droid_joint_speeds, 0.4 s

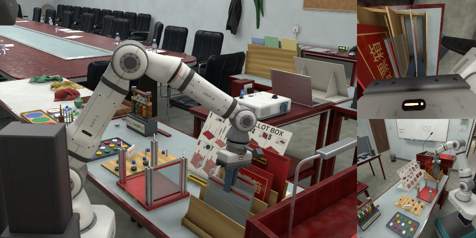R joints 83 24 100 -6 65 60, 96 -493 171, -11 14 -98, -63 75 18, 3. Torso joints 447. Base. Camera -964 -350 755, 95 1 -32, 2 -100 2

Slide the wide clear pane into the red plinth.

[0.02, -0.14, -0.08, 0.06, 0.15, -0.06, 1.00, 0.000, 0.000, 0.000, 0.000]
